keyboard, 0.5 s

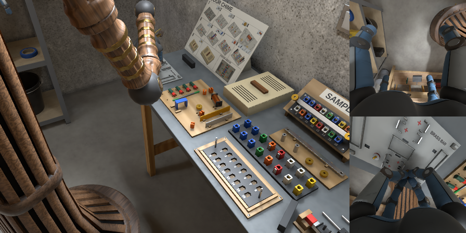R -121 749 1159, 0 100 0, 23 0 -97, 6, tips 0 -12 176, 14 -1 176, 1 14 176, -15 0 176. L -839 512 1305, 0 100 0, 98 0 -21, 195, tips 0 110 179, 110 0 179, 0 -110 179, -110 0 179. Base. Camera 788, 0 66 75, 100 0 0

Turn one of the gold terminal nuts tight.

R> r2 z23 thumb 0 -14 4 index 17 0 7 middle 0 16 7 ring -17 0 7
